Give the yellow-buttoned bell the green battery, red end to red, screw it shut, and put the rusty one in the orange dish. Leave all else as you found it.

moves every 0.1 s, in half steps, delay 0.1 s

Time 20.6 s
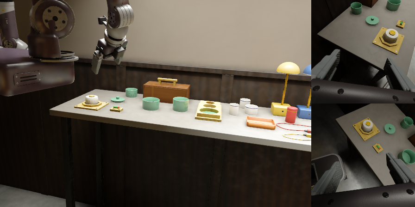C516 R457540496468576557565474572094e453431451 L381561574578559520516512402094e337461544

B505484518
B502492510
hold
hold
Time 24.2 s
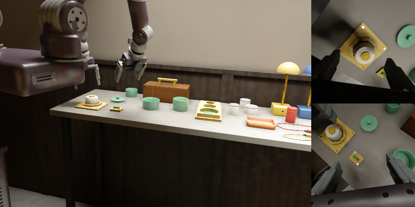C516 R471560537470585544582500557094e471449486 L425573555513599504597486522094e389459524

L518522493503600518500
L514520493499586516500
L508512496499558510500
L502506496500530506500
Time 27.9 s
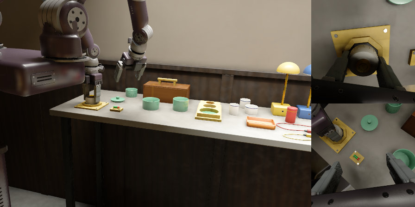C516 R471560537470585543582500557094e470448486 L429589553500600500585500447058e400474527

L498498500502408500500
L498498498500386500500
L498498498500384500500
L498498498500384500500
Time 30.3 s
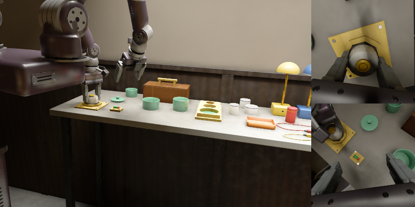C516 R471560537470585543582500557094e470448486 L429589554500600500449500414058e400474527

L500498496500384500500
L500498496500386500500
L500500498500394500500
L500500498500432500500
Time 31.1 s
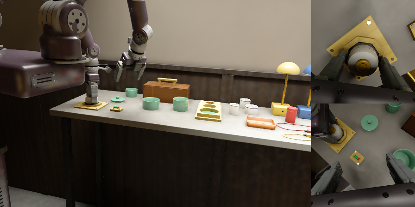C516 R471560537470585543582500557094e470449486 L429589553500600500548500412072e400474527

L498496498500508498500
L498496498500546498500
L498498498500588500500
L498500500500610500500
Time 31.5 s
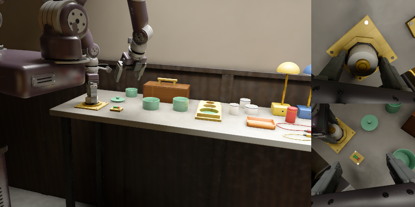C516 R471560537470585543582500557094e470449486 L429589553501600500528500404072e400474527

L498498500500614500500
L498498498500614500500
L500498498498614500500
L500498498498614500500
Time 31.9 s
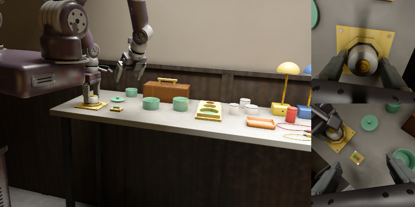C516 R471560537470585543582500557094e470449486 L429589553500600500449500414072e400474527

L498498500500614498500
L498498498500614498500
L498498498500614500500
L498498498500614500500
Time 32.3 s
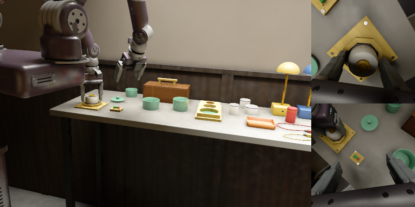C516 R471560537470585543582500557094e470449486 L429588553500600500402500479072e400474527

L498500498498614500500
L498500498498614500500
L498500500500614500500
L498498500500614500500
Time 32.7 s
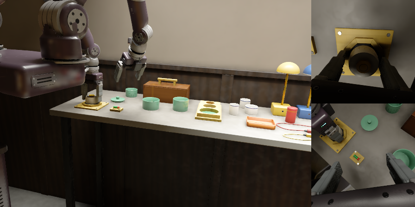C516 R471560537470585543582500557094e470449486 L429589553500600499418500558072e401474527

L498498498500614500500
L498498498500614500500
L498498498500614500500
L498498500500614500500
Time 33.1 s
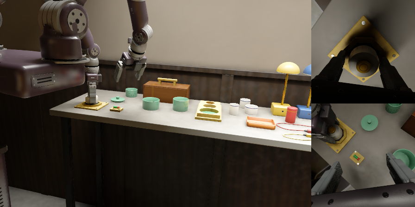C516 R471560537470585543582500557094e470449486 L429589553499600500477500597072e401474527

L498498500500608500500
L498498500500568500500
L498498498500526498500
hold
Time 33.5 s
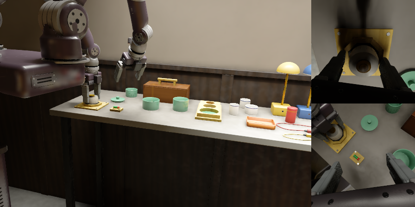C516 R471560537470585543582500557094e470449486 L429589553499600500546500589072e401473527

L500498498500500500500
hold
L498498500500500500460
L498498500500500500460
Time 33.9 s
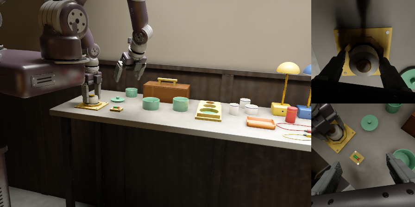C516 R471560537470585543582500557094e470449486 L429589553500600500547500588072e401473527

L498498500500500500460
L498498498500500500490
L498498498500474500490
L498498498500430500490
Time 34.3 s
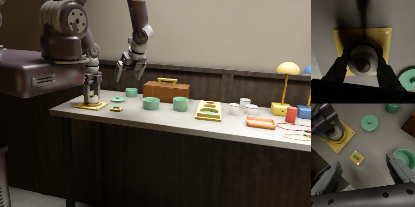C516 R471560537470585543582500557094e470449486 L429589553500600500545500589058e401473527

L498498498502398500500
L498498498502388500500
L498498498500386500500
L498498498500386500500
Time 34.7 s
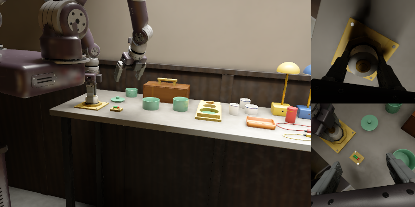C516 R471560537470585543582500557094e470449486 L429589553500600500476500597058e401473527

L498498498500386500500
L498498496500386500500
L498498496500386500500
L498498496500384500500
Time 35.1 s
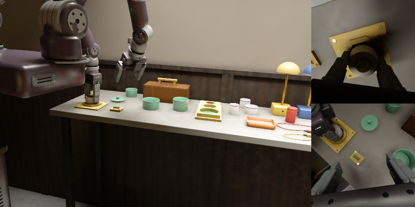C516 R471560537470585543582500557094e470449486 L429588553500600500413500549058e401473527

L498500496500384500500
L498500496500386500500
L498500496498386500500
L498500496498386500500
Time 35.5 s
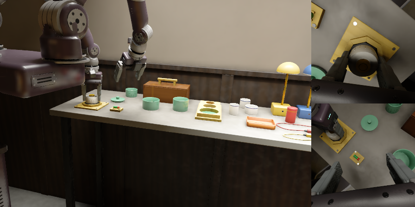C516 R471560537470585543582500557094e470449486 L429588553500600500405500469058e401473527

L498500496500386502500
L498498496500386502500
L498500496500386500500
L498500496500386500500
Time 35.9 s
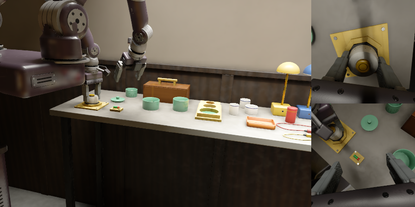C516 R471560537470585543582500557094e470449486 L429588554500600500459500409058e401473527

L498500496500386500500
L498500496498386500500
L498488496498410500500
L498470498500454500500
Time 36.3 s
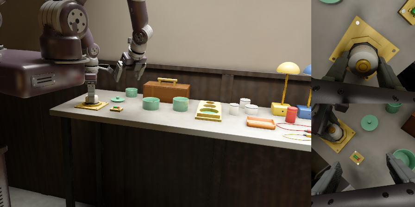C516 R471560537470585543582500557094e470449486 L429588553500600500537500407058e401472527

L500450498
L500438498
L498448498
L498474500
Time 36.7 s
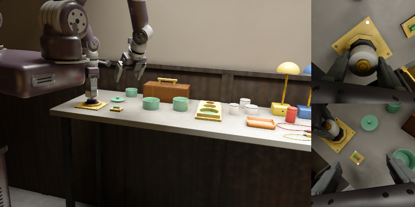C516 R471560537470585543582500557094e470449486 L429578553501600501547500412058e398464525

hold
hold
hold
L497500514500498500500
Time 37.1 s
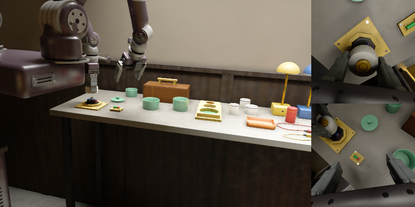C516 R471560537470585543582500557094e470449486 L429577553500600500547500412058e398464525

R494498498500500500460 L496506532500496500500
R484504505500494500460 L493514564500492500500
R467510512500486498460 L489520591500490500500
R437520523498472498474 L487526605502490500500
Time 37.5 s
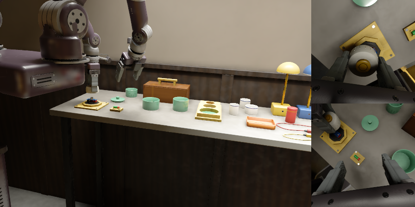C516 R470561537469585543582500558062e470449487 L429578560500600500550500413058e398467529

R414530533498462498500 L487532603502490500500
R398534537500456500500 L490542579502492498500
R392536540500454502500 L493550550
R392536538502452504500 L495548522504498500500
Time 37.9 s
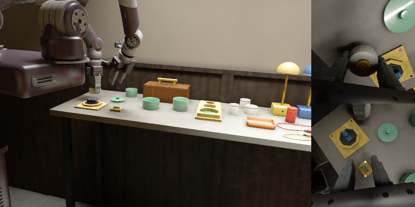C516 R452568545459586532562500579036e461457499 L427586582500600499556499417058e396483542

R394534538504452506500 L498538506
R406530533504458508500e476534533 L500522498e500530496
R421526528504466508500e468548544 L500508496
R449516519504478506500e479534529 L500500496
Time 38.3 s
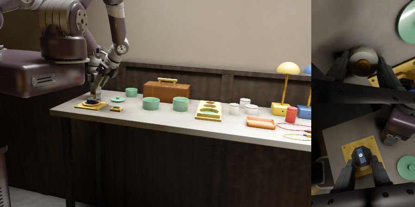C516 R432575553448583518534501594036e453467509 L426593584500600500556500417058e396489542

R474508509502488504500e491520515
R492502500e500510504
R498498498e498504502
R500498498502500500500e500500500
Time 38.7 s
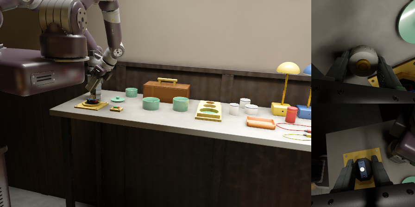C516 R426577555445582515526500596036e451469511 L427593583500600501556500417058e396489542

Re500500500
R500498498
hold
hold
hold
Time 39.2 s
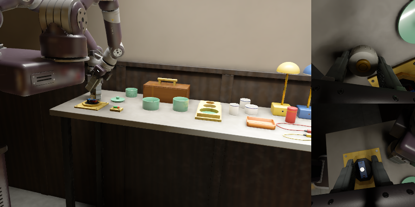C516 R426577555445582515526500596036e451469511 L427593583500600501556500417058e396489542

R502498498
hold
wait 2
R497502490500494500490 L500500498498500500518
R497508482500490500500
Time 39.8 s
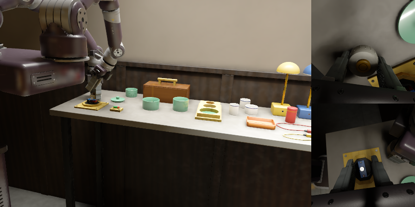C516 R427577555445582515526500597036e451469511 L427593583500600500556500417058e396489542

R499524484500492500500 L500500498500500500500
R500540492500496500500
R500544496500498500500
R500536498
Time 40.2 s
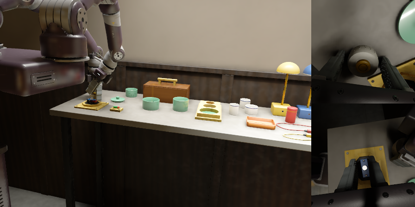C516 R426583553444582512521500598026e452475513 L427594583500600500556500417076e396489542

R500522500
hold
R500500498
R500498498500500500474
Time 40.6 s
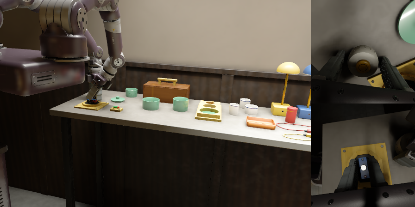C516 R426587553444582512521500598026e452478513 L427594583500600500556500417076e396489542

hold
hold
hold
hold
hold
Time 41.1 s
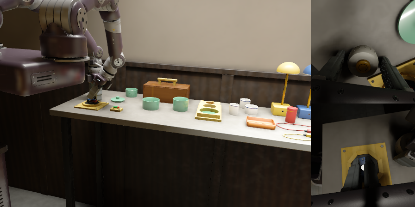C516 R426587553444582512521500598012e452478513 L427594583500600500556500417076e396489542

R500488498
R502476496 L500492498
R516472495 L500468498
R534476492500502500500 L500440496500502498480
R566488491500506500500 L499426486499510490500
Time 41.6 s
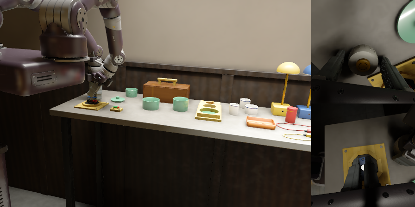C516 R429583553444582512521500598012e454474512 L427590583500600500556500417072e396484541

R591502487500508500500 L501428472497520478500
R595520487500506500500 L501454448496536460500
R579530488500504498500e536520498 L500480430497550446500e439472473
R550540491500504498500 L498496422505556438500
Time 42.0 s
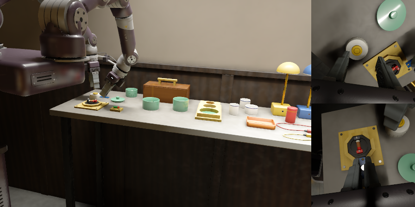C516 R446585550444581515525500597012e466477510 L427578576520598496538489408056e387472537

R522544497 L498498422511556433500
R506542500 L500498424515552433500
R502530500 L502498428519546435500
R500518498 L501496442519534447500e463536488
